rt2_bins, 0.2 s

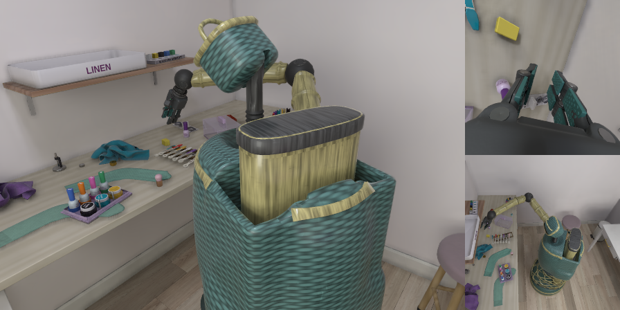R 887 -30 108, 52 22 -83, 79 24 56, 32. Base. Camera -613 392 597, 81 -40 -42, -46 -89 -4

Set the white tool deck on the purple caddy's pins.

0 155 101 123 130 129 124 183 128 128 128
